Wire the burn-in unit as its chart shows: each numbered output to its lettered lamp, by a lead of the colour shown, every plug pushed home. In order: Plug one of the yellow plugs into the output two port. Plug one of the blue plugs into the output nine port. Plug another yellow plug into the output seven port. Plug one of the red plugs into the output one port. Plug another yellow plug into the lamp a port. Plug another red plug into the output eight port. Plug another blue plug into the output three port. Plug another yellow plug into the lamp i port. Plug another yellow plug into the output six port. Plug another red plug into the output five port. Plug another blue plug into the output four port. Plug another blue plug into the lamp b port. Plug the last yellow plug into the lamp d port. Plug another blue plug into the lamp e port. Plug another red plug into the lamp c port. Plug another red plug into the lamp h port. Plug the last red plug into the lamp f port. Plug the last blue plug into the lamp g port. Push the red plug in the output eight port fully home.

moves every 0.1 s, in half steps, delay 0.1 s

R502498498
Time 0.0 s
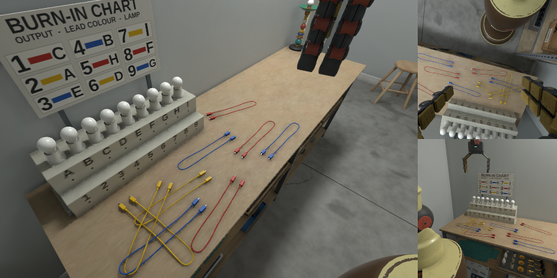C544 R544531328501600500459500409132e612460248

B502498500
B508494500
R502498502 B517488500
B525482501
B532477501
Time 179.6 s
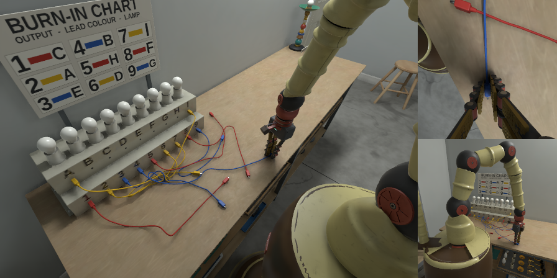C544 R574668399500600500453500588012e579502359

hold
hold
hold
R500472500
R498442500500498500500
R496406496500490500500
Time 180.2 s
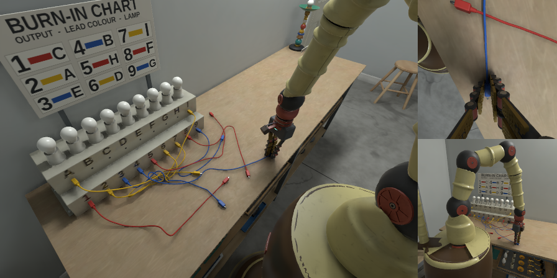C544 R574667399500600500452500588012e580501358

R489386489500480500500
R462388479500472500500
R428406468498468500500
R399442459496464500500
R381474456496460500500
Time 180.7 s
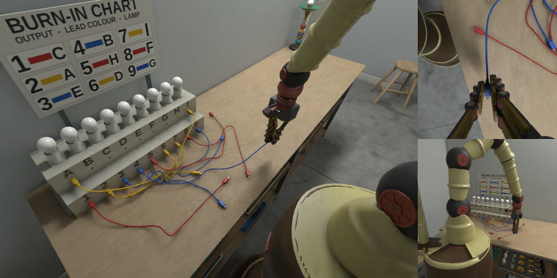C544 R566642396500600502437499578012e578484339

R376492451498456502500
R374496449500456504500
R374496447498454504500
R374496447498452502500
R374498449498452502500
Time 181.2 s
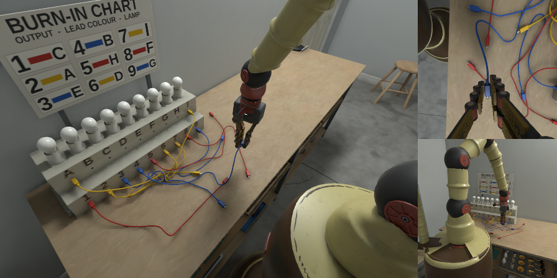C544 R534638384501600501412500548012e564482332

R374498449498452504500
R374498449498450504500
R376496449500450502500
R376496449500450502500
R374496449498450502500
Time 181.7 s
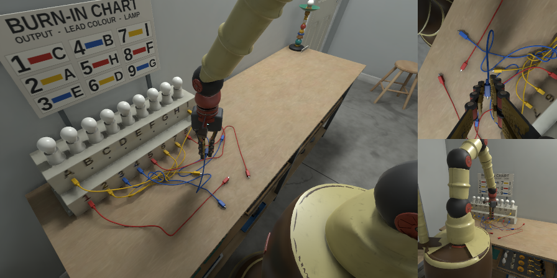C544 R501638372501600501400501505012e548486328

R374498449498450502500
R374498449498452502500
R376498449500454504500
R376496449500456504500
R376496449498458502500
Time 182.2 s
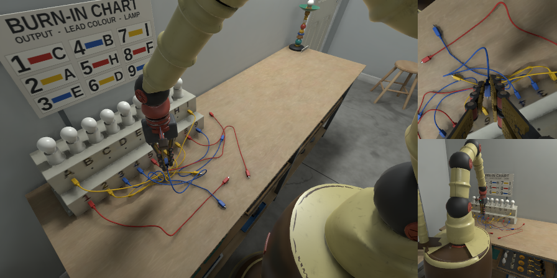C544 R467638359501600501407501463012e531492323

R374498451498458502500
R373500455500462502500
R375500459500466502500
R383504478500470502500
R396510499500474502500
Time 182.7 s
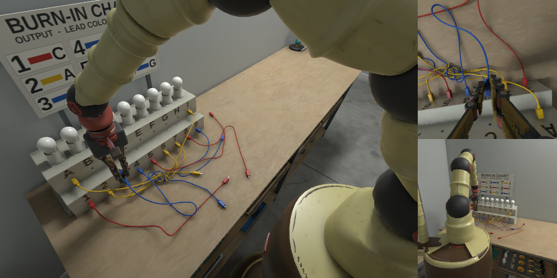C544 R434639348501600501426501433012e512504318

R422514518
R450512524
R478506518500500504500
hold
hold
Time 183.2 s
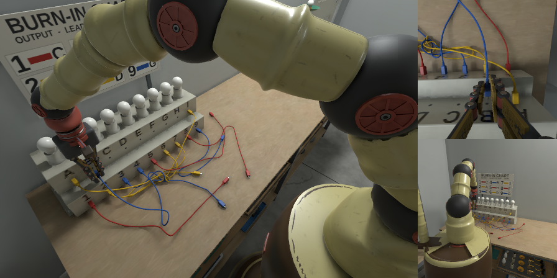C544 R415642350501600500434501425012e501517320

hold
hold
hold
R502498502
R502498504
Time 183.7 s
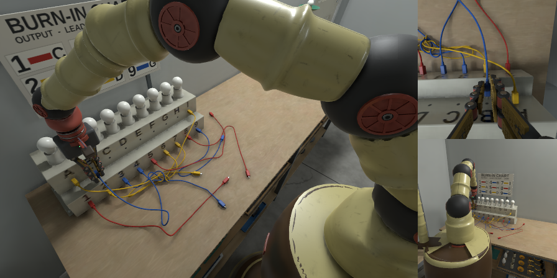C544 R415642350500600500434500425012e501517320

hold
hold
hold
R502494502500498500500
R500494506
R495494510498498500500
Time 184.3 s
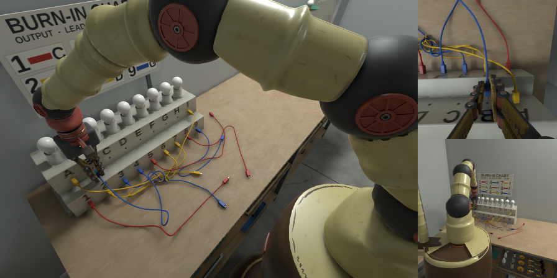C544 R415642351500600500435500424012e501517321

R495496510
R495496510
R495496508502500502500
R493494507
R491492509
